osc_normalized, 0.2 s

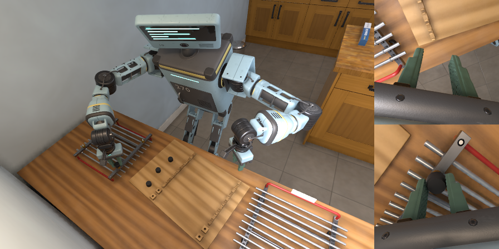R 617 -146 889, 0 0 -100, 73 -69 0, 27. L 396 398 985, 0 -1 -100, -66 -75 1, 38. Base. Camera 910 525 1754, -57 -41 -71, -52 85 -8

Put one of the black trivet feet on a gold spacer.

[0.000, 0.000, -0.017, 0.000, 0.000, 0.000, 1.00, 0.000, 0.000, 0.000, 0.000, 0.000, 0.000, 0.31, 0.000, 0.000, 0.000]
